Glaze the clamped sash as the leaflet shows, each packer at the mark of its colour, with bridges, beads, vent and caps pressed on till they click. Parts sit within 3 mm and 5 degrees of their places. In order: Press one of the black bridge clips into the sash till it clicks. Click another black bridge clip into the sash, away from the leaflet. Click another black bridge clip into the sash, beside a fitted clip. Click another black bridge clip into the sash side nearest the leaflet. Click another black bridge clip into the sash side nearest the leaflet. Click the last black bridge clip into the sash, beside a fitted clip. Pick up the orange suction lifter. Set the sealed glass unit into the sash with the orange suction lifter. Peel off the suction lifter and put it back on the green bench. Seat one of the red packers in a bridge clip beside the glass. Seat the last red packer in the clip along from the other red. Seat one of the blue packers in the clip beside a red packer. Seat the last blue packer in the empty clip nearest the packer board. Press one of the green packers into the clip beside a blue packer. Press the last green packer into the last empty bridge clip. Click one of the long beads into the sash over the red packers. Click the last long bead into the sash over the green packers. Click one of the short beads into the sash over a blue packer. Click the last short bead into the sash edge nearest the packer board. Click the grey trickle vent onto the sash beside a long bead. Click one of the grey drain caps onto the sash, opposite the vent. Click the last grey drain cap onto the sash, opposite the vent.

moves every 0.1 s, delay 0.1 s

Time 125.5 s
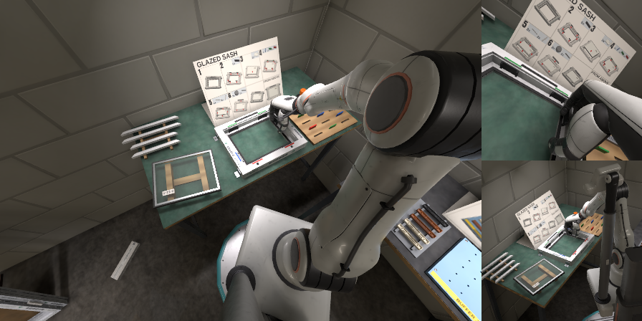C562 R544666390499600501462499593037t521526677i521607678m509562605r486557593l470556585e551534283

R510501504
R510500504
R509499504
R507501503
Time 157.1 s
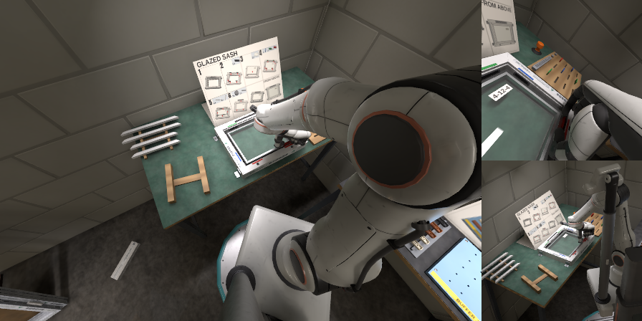C562 R553666362507600501586494551017t524540655i524595657m509563592r486560582l469558574e540530269

Rt500498500
Rt500497500i500502500
Rt499496500i499504500m500499506r500499503l500499502
Rm500500508r500500505l500500504
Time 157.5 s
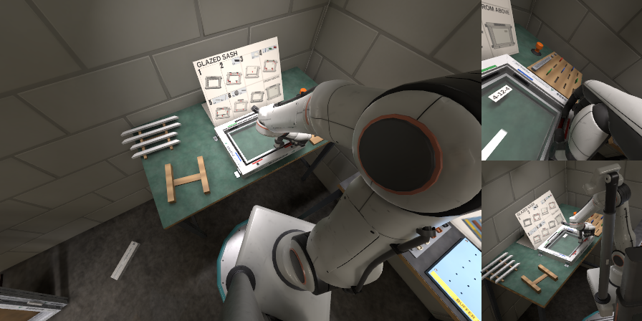C562 R552666362506600502586494551020t524537655i524596657m509563592r486560582l469558574e540530269

R501500500501500500500m500500509r500500506l500500505
Rt500499500m500500507r500500505l500500504
Rt500499500m500500505
R500498499t500499500i500501500m500500503r500500503l500500502
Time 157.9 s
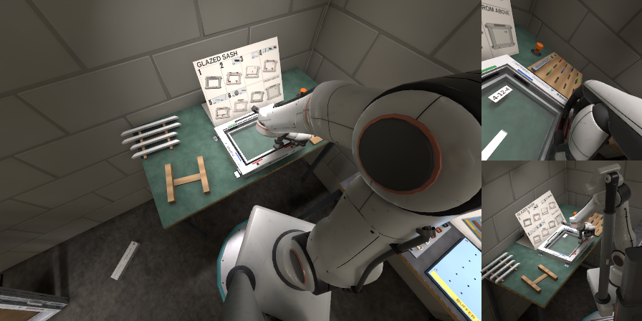C562 R553666363506600503586494551024t523535655i524599657m509562603r486559589l469558580e540530269

R500490498t496494507i498506506r500500503l501500502
R501482499r500499502
R501485499r500499502l501499501
R501494499t499499501r500499501l500499501
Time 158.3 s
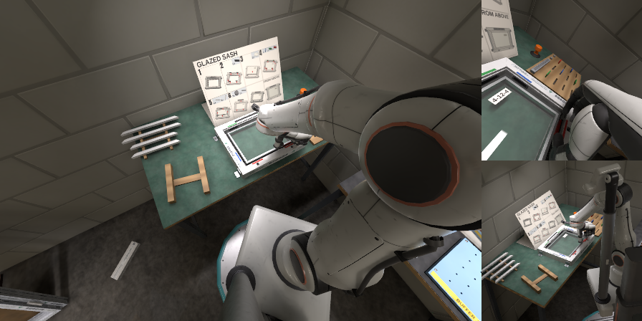C562 R552661363506600503586494551033t520529661i522605662m509562605r486559592l469558582e541529265

Rr500499501
Rr500499501l501499501
Rt502500500r500499501l501499501
Rl501499501
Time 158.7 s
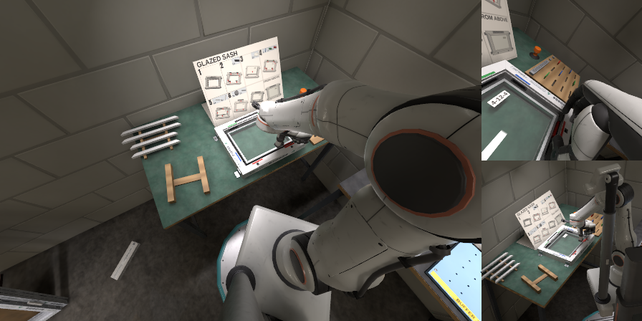C562 R553661362506600503586494551033t520529661i522605663m509562605r486557593l470556584e541529264

R505496505t502501500i500498500
R515489515t501503499i501496499m500500497r500500497l501500498
R527487527t501502497i500499500m500500501r500500501l500500501
R537492538t501504499i501496499m500500499r500500499l501500500
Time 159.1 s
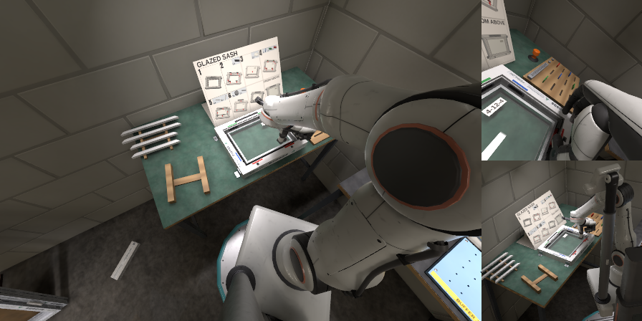C562 R559657369505600502586494551030t522531660i522602662m509562604r486557592l470556583e543529267

R542497543t500499498i500501497m500500502r500500502l500500502
R545498546501501499500t500502499i500499499r499500500
R544498546t501507498i501494498m500500497r500500497l500500498
R544498546t501502496i501498496m500500501r500500501l501500500
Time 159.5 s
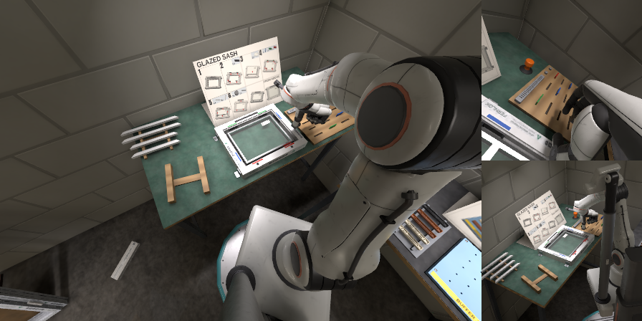C562 R578657389505600501586495550026t522534658i523600660m509562604r486557593l470556584e546534282

R544498545t500501500i500498499m500500499r500500499l500500499
R544498545t500495498i500505498m500500502r500500502l500500502
R544498545502501499500t500499499i500501499m500500501l500500501
R544498545t501500498
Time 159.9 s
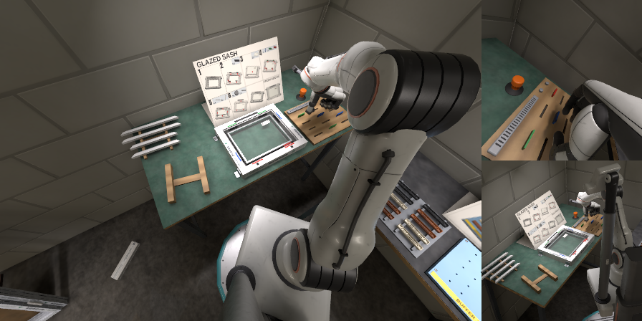C562 R597657409505600501587496550027t523533656i523601657m509562605r486557594l470556584e553543298

R543500545
R541503544
R533509535503500500500
R521516521
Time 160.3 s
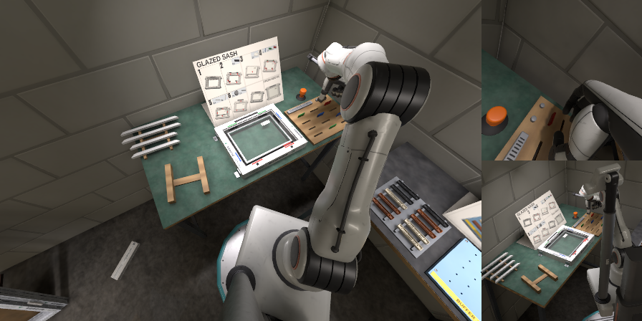C562 R614659428504600501587496550025t523534655i523600657m509562605r486557594l470555585e562557312

R510516510
R503508504
hold
R499499499501500499500
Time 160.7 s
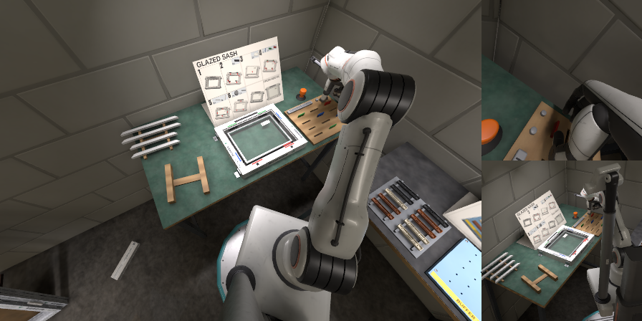C562 R617663431504600503587495549025t523534655i523600657m509562605r486557594l470555585e563561315

hold
hold
R500506499
R500514499500501500500
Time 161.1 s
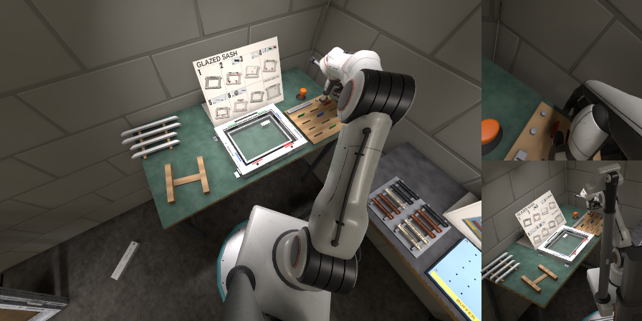C562 R617664431505600503587494549025t523534655i523600657m509562605r486557594l470555585e563561315

R500517498
R500514499500501500500
R500507499
Rt500504500i500497500
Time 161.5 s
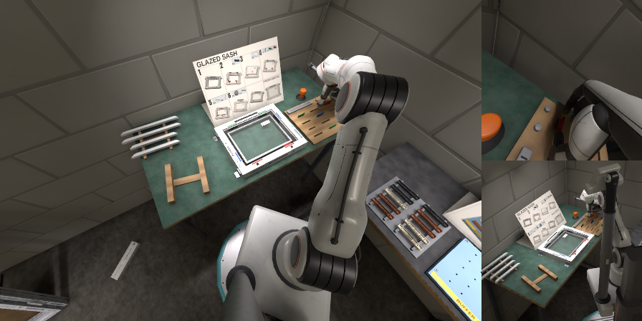C562 R617671431505600503587495548025t523534655i523600657m509562605r486557594l470555585e563564317

Rt501510500i501491500
Rt501506500i501495500
Rt500502499i500498499m500500499r500500499l500500499
Rt500503498i500496498m500500496r500500496l501500496
